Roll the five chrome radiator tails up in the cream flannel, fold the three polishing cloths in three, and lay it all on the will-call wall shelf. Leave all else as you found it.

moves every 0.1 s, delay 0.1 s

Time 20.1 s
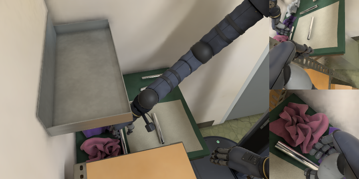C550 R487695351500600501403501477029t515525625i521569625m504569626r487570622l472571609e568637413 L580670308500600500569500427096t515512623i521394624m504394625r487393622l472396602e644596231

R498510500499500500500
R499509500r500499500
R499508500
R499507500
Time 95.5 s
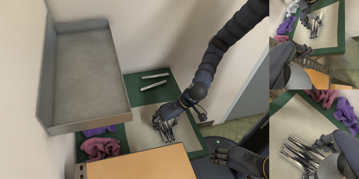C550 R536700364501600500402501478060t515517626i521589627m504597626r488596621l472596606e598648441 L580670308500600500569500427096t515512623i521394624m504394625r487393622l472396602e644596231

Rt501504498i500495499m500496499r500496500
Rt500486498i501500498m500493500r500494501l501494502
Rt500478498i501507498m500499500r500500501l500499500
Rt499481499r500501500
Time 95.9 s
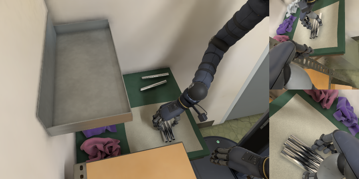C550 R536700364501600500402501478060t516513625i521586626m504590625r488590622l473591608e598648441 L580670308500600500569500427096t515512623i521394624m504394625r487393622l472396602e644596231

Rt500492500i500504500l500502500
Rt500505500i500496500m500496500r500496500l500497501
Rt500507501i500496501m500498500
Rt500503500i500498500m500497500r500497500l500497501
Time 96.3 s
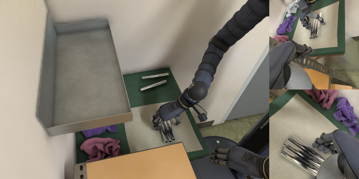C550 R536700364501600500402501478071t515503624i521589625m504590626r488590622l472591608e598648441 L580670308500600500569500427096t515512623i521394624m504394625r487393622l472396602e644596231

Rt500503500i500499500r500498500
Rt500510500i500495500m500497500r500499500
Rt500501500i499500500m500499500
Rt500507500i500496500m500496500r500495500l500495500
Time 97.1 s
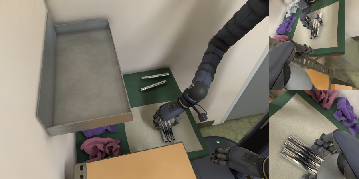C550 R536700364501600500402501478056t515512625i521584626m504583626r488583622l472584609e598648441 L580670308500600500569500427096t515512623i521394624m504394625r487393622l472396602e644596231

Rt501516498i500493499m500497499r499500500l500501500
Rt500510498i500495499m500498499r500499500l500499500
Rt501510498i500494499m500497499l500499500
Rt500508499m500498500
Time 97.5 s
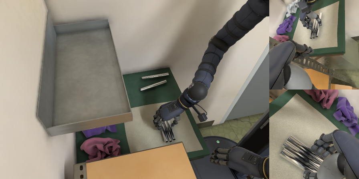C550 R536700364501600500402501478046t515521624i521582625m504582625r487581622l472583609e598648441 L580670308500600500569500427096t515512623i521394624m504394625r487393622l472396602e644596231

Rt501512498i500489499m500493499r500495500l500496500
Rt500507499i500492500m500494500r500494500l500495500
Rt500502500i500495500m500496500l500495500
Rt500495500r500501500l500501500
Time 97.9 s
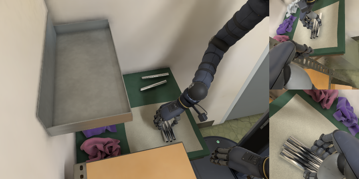C550 R536700364501600500402501478044t515520624i521580625m504580625r488577622l472578609e598648441 L580670308500600500569500427096t515512623i521394624m504394625r487393622l472396602e644596231

Rt500495501m500497500
Rt499495500
Ri500497500m500498500
Rt500494500i499502500m500503500r500505500l500505500
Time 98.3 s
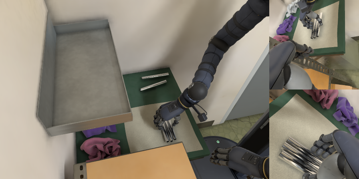C550 R536700364501600500402501478048t515514624i521578625m504577625r488578622l472580609e598648441 L580670308500600500569500427096t515512623i521394624m504394625r487393622l472396602e644596231

Ri499505500m499506500r500506500l501504500
R501500500499500501500t500497500i499506500m499506500l501503500
R500499500i500504500m500503500l500503500
hold
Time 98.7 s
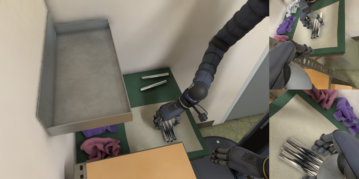C550 R536700364500600500402500478058t515510624i520583625m503583625r488584622l473584609e598648442 L580670308500600500569500427096t515512623i521394624m504394625r487393622l472396602e644596231

hold
hold
R500497500e496498502
R500493500
R500490500
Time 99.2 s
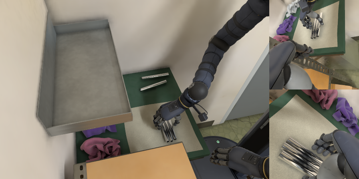C550 R536700364500600499402500478058t515510624i521583625m504583625r488584622l472586609e598648442 L580670308500600500569500427096t515512623i521394624m504394625r487393622l472396602e644596231

R500489500501499500500
R500487500
R500485500t500501500i500499500r500499500l500499500
R499486503500502500500
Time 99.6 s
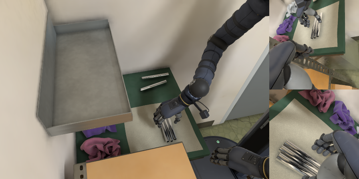C550 R536695364500600500403500478058t515510624i521584625m504583625r488584622l472586609e597647443 L580670308500600500569500427096t515512623i521394624m504394625r487393622l472396602e644596231

R498489507500505500500t500502500l500499500
R498493512500508499500t500501500m500499500
R497497515500510499500t500501500r500499500l500499500
R496498517500511500500t500505500i500497500
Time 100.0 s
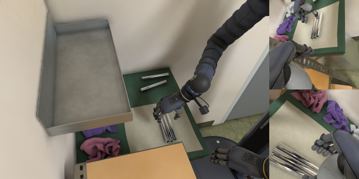C550 R535690367500600500401500485056t515511624i520583625m504583625r488583622l472585609e597647443 L580670308500600500569500427096t515512623i521394624m504394625r487393622l472396602e644596231

R496498518500512501500t500502500m500498500r500498500l500498500
R496499519501512500500t500505500
R496499519501512500500t499500500m500498500r500498500l500498500
R496498519500513500500t500504500i500498500e503500503
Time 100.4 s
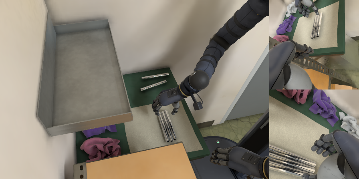C550 R534689375500600500400500502051t515514624i520580625m504581625r488582622l472583609e600648444 L580670308500600500569500427096t515512623i521394624m504394625r487393622l472396602e644596231

R497498518500513500500t500499500i501500500r500498500l500498500
R496498519500512500500t501504500i500498500m500499500l500499500
R496499519500512500500t500499500i501500500r500498500l500498500
R496499519501512500500t500504500i500498500m500499500
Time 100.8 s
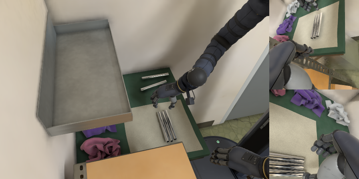C550 R532688383500600500402500522048t515516624i521579625m504580625r488580622l472581609e602648445 L580670308500600500569500427096t515512623i521394624m504394625r487393622l472396602e644596231

R496499518501512500500t500499500i500498500m500497500r500498500
R496499518500513500500t500503500m500499500l500499500
R496498519500513500500t499500500i500498500m500497500r500498500l500498500
R496498519500512500500t500504500m500499500
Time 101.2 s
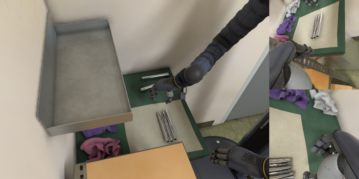C550 R530688392500600500408500540044t515518624i521577625m504578625r488578622l472580609e604648445 L580670308500600500569500427096t515512623i521394624m504394625r487393622l472396602e644596231

R496498518500512500500t500501500i500498500m500497500r500498500
R496499518500512500500t501503500i500498500m500499500e499499500
R496499519501512500500t500499500i500498500m500498500r500498500l500498500
R495498520501512500500t500504500i500498500
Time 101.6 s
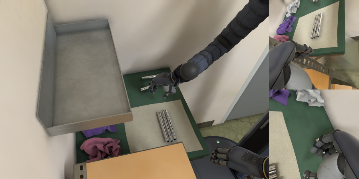C550 R528687400500600500418500557040t515520624i521575625m504575625r488576622l472578609e605648445 L580670308500600500569500427096t515512623i521394624m504394625r487393622l472396602e644596231

R496498519500513500500t500499500i500500501m500499500r500498500l500498500
R496499518500513500500t500504500i500498500m500499500
R496499518500512500500t500499500m500498500r500498500l500498500
R496501519500512500500
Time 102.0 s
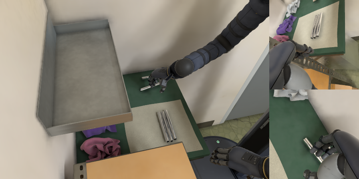C550 R526686409500600500430500572037t515522624i521574626m504574625r488574622l472576609e605649444 L580670308500600500569500427096t515512623i521394624m504394625r487393622l472396602e644596231

R496505518501511500500t500499500
R497508517501510500500
R496508516500510500500t500501500
R497508515500509500500m500499500
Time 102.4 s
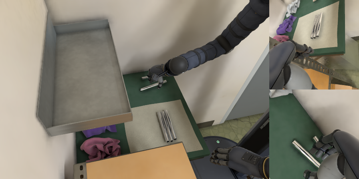C550 R525688417500600500443500582036t515521624i521572625m504572625r488572622l472574609e605649443 L580670308500600500569500427096t515512623i521394624m504394625r487393622l472396602e644596231

R497508513500507500500e498499502
R498507511500506500500
R498506510501506500500t500501500r500499500
R498505508500505501500i500499500
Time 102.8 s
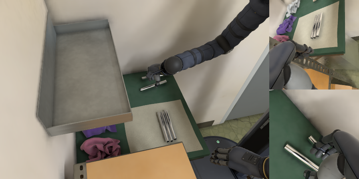C550 R523692423500600500453500589035t515522624i521572625m504572625r488572622l472574609e604649443 L580670308500600500569500427096t515512623i521394624m504394625r487393622l472396602e644596231

R499503506500503500500
R500501503500502500500
hold
hold
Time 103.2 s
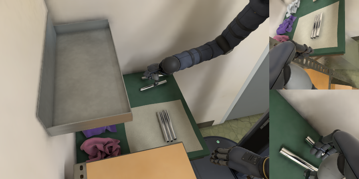C550 R523693425500600500459500591033t515523624i521571625m504572625r488572622l472574609e604649442 L580670308500600500569500427096t515512623i521394624m504394625r487393622l472396602e644596231

R500503500t500501500l501499500
R500507500r500499500l501498500
R501509501t500505499i500498500m500499500
R501510501t500502500m500497500r500498500l500498500
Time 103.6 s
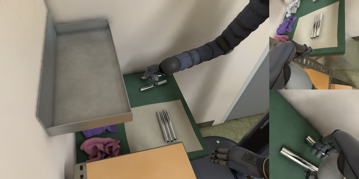C550 R523695425500600500459500591033t515523624i521571625m504572625r488571622l473573609e604649442 L580670308500600500569500427096t515512623i521394624m504394625r487393622l472396602e644596231

R501510500500501500500t500504500m500499500
R501511500t500499500i500499500m500498500
R500509500l500499500
R501507500
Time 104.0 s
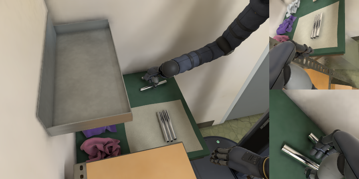C550 R523699426500600500460500591027t515527624i521569625m504570625r488569622l473572609e605650441 L580670308500600500569500427096t515512623i521394624m504394625r487393622l472396602e644596231

hold
hold
R500500501t500503500i500496500m500496500r500495500l500496500
Rt500504500
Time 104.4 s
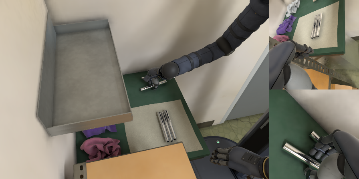C550 R523701425500600500460500591028t515525624i521569625m504569625r488569622l473571609e605650441 L580670308500600500569500427096t515512623i521394624m504394625r487393622l472396602e644596231

hold
Rt500503500
Rt500501500
Rt500503499i500498499m500499499
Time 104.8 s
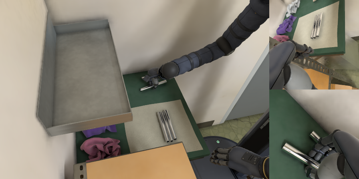C550 R523701426500600500460500591020t515529624i521565625m504565625r488564622l472567609e605650441 L580670308500600500569500427096t515512623i521394624m504394625r487393622l472396602e644596231

Rt500502500i500497500m500497500r500496500l500497500
Rt500503500i500496500m500496500l500496500
hold
Rt500501500i500501500m500501500r500497500l500496500
Rt500507498i500498499m500500499
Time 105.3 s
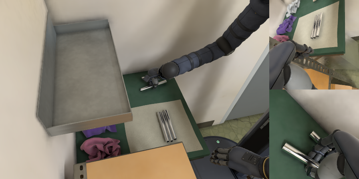C550 R523701426500600500460500591015t515531624i521562625m504562625r488561622l472564609e605650441 L580670308500600500569500427096t515512623i521394624m504394625r487393622l472396602e644596231

Rt501514496i500494498m500498499r500497499
Rt501515495m500497499r500496499
Ri500492498m500496499r500496498l500498500
Rt501514496m500495499
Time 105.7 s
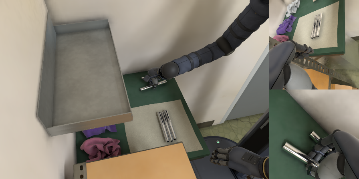C550 R523701426500600500459500591013t515534624i521561625m504562625r488560622l472561609e605650441 L580670308500600500569500427096t515512623i521394624m504394625r487393622l472396602e644596231

hold
hold
Rr500498499
hold
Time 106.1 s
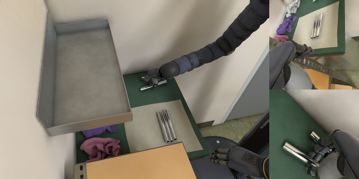C550 R523701426500600500459500591012t515533624i521561625m504561625r487560621l472559609e605650441 L580670308500600500569500427096t515512623i521394624m504394625r487393622l472396602e644596231

hold
R500497499
R500494499
R500490499
R500487499
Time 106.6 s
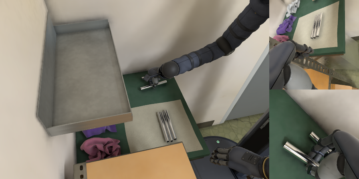C550 R523699425500600500460500591012t516534624i521561625m504561625r487559621l472559609e605650441 L580670308500600500569500427096t515512623i521394624m504394625r487393622l472396602e644596231

R501485499t501514495i499491497m500495497r501500500
R500484498
R500484497500499500500e496498504
R501484496500497500500
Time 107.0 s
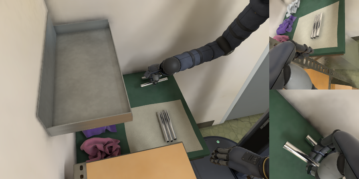C550 R524693425500600500459500591012t516534624i521561625m504561625r488559621l472559609e605650441 L580670308500600500569500427096t515512623i521394624m504394625r487393622l472396602e644596231

R502487492500495500500
R502492487500492500500r499501501
R503495484500489500500
R503497482500488500500
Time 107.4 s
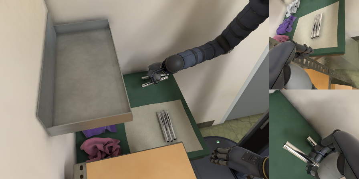C550 R524688420500600500450500587012t516534624i521561625m504561625r488559621l472559609e604649443 L580670308500600500569500427096t515512623i521394624m504394625r487393622l472396602e644596231

R503498481500487500500r500498499
R503498482500487500500
R503498482500488500500
R503498481500487500500
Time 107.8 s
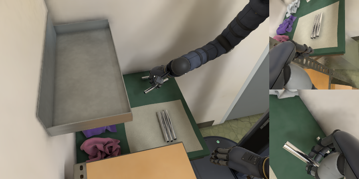C550 R526687412500600500435500576012t516534624i521561625m504561625r487559621l472559609e605649444 L580670308500600500569500427096t515512623i521394624m504394625r487393622l472396602e644596231

R503497481500487500500
R503498481499487500500e497498505
R503498482499487500500
R503497482500487500500
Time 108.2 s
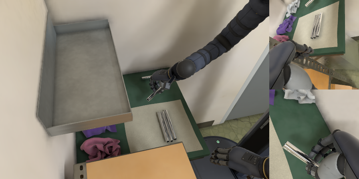C550 R527687404500600500421500561012t516534624i521561625m504561625r487559621l472559609e604648445 L580670308500600500569500427096t515512623i521394624m504394625r487393622l472396602e644596231

R503497482500488500500
R503498481500488500500
R503498481500487500500
R504497481499487500500
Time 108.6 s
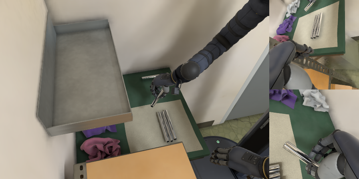C550 R528686395500600501410500545012t516534624i521561625m504561625r487559621l472559609e603648445 L580670308500600500569500427096t515512623i521394624m504394625r487393622l472396602e644596231

R504498482499487500500t500514495r500500501
R503499481500487500500
R503500480500488500500
R504501479500488500500t500514495r500498499e492498499
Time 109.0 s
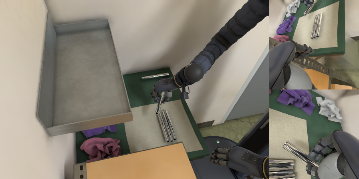C550 R530685387500600500403500526012t515534624i521561625m504561625r487559622l472559609e602648446 L580670308500600500569500427096t515512623i521394624m504394625r487393622l472396602e644596231

R504501479500487500500
R503502480500487500500
R504502479499487500500
R504501479499487500500
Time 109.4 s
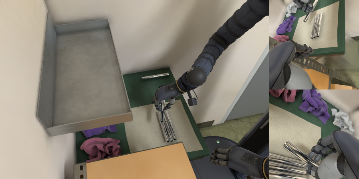C550 R531686377500600500400500506012t515534624i521561625m504561625r487558621l472559609e599647445 L580670308500600500569500427096t515512623i521394624m504394625r487393622l472396602e644596231

R504501480500488500500
R503501481500489500500
R503502483500490500500
R503503486500491500500
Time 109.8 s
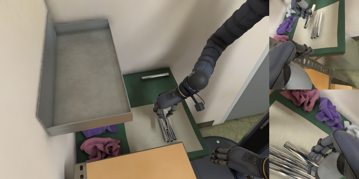C550 R533687369500600500401500488012t515534624i521561625m504561625r487558621l472559609e596647443 L580670308500600500569500427096t515512623i521394624m504394625r487393622l472396602e644596231

R502505489499494500500
R501507492499496500500r500500501
R501509495
R501509497500499500500
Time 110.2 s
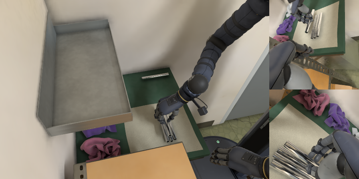C550 R533690364500600500402500480012t515534624i521561625m504561625r487558622l472559609e595647441 L580670308500600500569500427096t515512623i521394624m504394625r487393622l472396602e644596231

R501509498r500498499
R501507499
R501504499
R500501500
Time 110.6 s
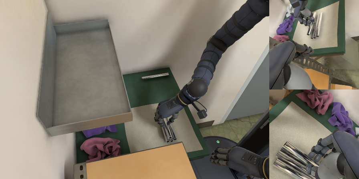C550 R534694363500600500402500479012t515534624i521561625m504561624r487558622l472559609e596648440 L580670308500600500569500427096t515512623i521394624m504394625r487393622l472396602e644596231

hold
hold
hold
R500500500501500500500
hold
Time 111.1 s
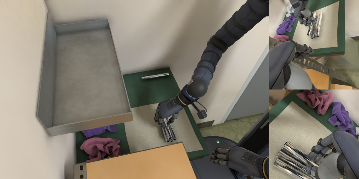C550 R534694363500600500402500479012t515534624i521561625m504561624r487557621l472559609e596648440 L580670308500600500569500427096t515512623i521394624m504394625r487393622l472396602e644596231

R501501500501499500500
R501502500502499500500
R500502501502500501500i500490496
R500502500502500501500
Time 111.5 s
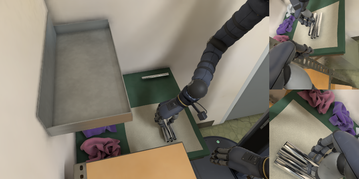C550 R534695363500600502402500478012t515534624i521561625m504560624r487557621l472559609e596648440 L580670308500600500569500427096t515512623i521394624m504394625r487393622l472396602e644596231

R501502500502499500500
R501502500502499500500
R501504501502499501500t501503500i500500501m500500501r501499500l500499500
R501503500502499501500t502503499i500499500m500500501
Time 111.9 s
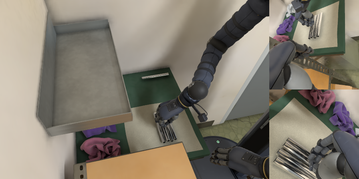C550 R534696363499600505403500477000t515544620i521554622m504556623r487557621l472559609e595648439 L580670308500600500569500427096t515512623i521394624m504394625r487393622l472396602e644596231

R501502500502500500500t500494504i500503503m500500503r500496500l500495500
Rt500495504i500501502m500498502r500496500l500495500
Rt500496503i500500502m500497501r500496500
Rt500503501i500495500m500495500r500497500
